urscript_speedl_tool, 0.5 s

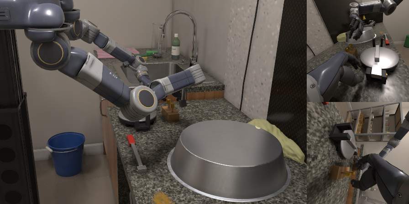R 85 499 1347, 19 69 69, -96 -3 29, 42, tips 15 18 124, 24 76 125, 6 75 125, -10 41 66, -22 39 59. L -34 573 1494, -15 84 -51, -72 26 64, 26, tips 15 -26 125, 24 -67 126, 6 -67 125, -10 -40 66, -22 -39 59. Base. Camera 617, 0 36 93, 100 -1 0

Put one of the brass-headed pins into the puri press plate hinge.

speedl(in_tool([-0.010, -0.001, 0.011, 0.00, 0.00, -0.06]), a=5) # right
rq_move(141) # right
set_thumb([0.000, 0.000, 0.000]) # right
set_index([0.000, 0.000, 0.000]) # right
set_middle([0.000, 0.000, 0.000]) # right
set_ring([0.000, 0.000, 0.000]) # right
set_little([0.000, 0.000, 0.000]) # right
speedl(in_tool([0.000, -0.001, 0.001, 0.00, 0.00, 0.00]), a=5) # left
rq_move(186) # left
set_thumb([0.000, 0.000, 0.000]) # left
set_index([0.000, 0.000, 0.000]) # left
set_middle([0.000, 0.000, 0.000]) # left
set_ring([0.000, 0.000, 0.000]) # left
set_little([0.000, 0.000, 0.000]) # left
set_base([0.000, 0.000, 0.000])
